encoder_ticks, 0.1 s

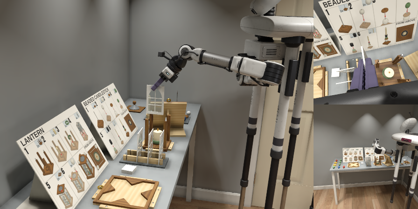R joints -86 101 75 119 85 59 -18, 745 125 322, 62 -21 -76, -33 -94 0, 2. Torso joints 675. Base. Camera 923 1584 672, -13 -95 -28, -99 12 3
1066,3199,2901,3399,3015,2714,1840,2,675,0,0,2048

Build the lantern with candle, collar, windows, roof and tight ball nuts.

1064,3191,2916,3411,3029,2705,1836,0,675,0,0,2048
